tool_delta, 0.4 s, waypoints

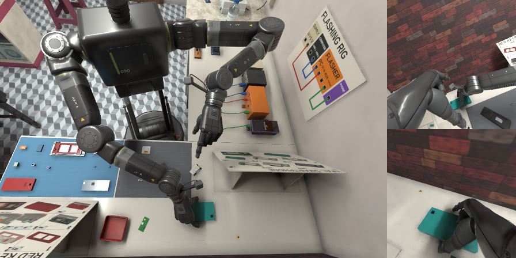R 87 810 -7, 50 87 1, 3 -1 -100, 63, tips 16 -6 124, 15 99 125, 6 44 74, -10 41 66, -21 39 59. L 61 560 211, -29 85 -44, -5 45 89, 72, tips 15 12 123, 16 -105 124, 6 -43 75, -10 -40 66, -21 -39 60. Base. Camera 825, 8 90 42, 100 -9 0

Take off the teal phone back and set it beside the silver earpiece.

R498500504500499500500t500500500i500500500m500500499r500500500l500500499 L501500500500500500499t500500500i500500500m500500500r500500500l500500500 B500500500
